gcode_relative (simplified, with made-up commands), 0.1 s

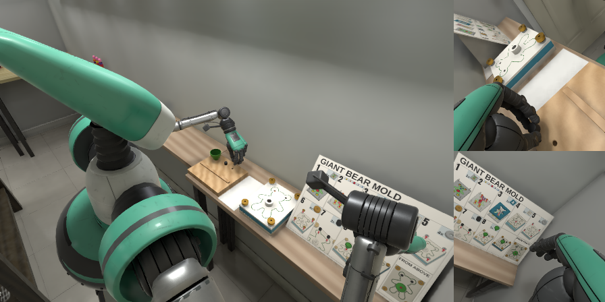R 338 -400 369, 0 0 -100, 100 0 0, 96, tips 15 -12 123, 21 106 124, 4 106 125, -13 107 122, -28 104 102. L 493 260 81, 1 0 -100, 0 100 0, 8, tips 15 -35 125, 24 -58 126, 7 -58 126, -10 -41 61, -22 -40 55. Base. Camera -12 -479 810, 42 68 -60, 83 -55 -3

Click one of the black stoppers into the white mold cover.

T2 G91 G1 X4.4 Y-21.6 Z2.7 A0.0 B0.0 C0.0 S0.0
